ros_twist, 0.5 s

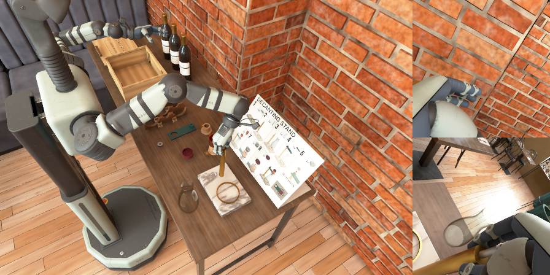R 482 -321 253, 1 -1 -100, -96 -29 -1, 15, tips 13 23 105, 20 51 106, 6 50 105, -9 36 47. L 485 271 421, 44 -88 -18, -90 -44 -2, 81, tips 13 10 103, 18 -89 104, 3 -89 105, -11 -90 102. Base. Camera 120 -833 1112, 31 54 -78, 88 -48 1

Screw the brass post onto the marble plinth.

right_twist: {linear: {x: -0.017, y: 0.065, z: -0.027}, angular: {x: -0.02, y: 0.00, z: 0.00}}
right_gripper: {position: 0.000}
right_thumb: {thumb_x: 0.000, thumb_y: 0.000, thumb_z: 0.000}
right_index: {index_x: 0.000, index_y: 0.000, index_z: 0.000}
right_middle: {middle_x: 0.000, middle_y: 0.000, middle_z: 0.000}
right_ring: {ring_x: 0.000, ring_y: 0.000, ring_z: 0.000}
left_twist: {linear: {x: 0.000, y: 0.002, z: 0.000}, angular: {x: 0.00, y: 0.00, z: 0.00}}
left_gripper: {position: 0.081}
left_thumb: {thumb_x: 0.000, thumb_y: 0.000, thumb_z: 0.000}
left_index: {index_x: 0.000, index_y: 0.000, index_z: 0.000}
left_middle: {middle_x: 0.000, middle_y: 0.000, middle_z: 0.000}
left_ring: {ring_x: 0.000, ring_y: 0.000, ring_z: 0.000}
cmd_vel: {linear: {x: 0.000, y: 0.000}, angular: {z: 0.000}}
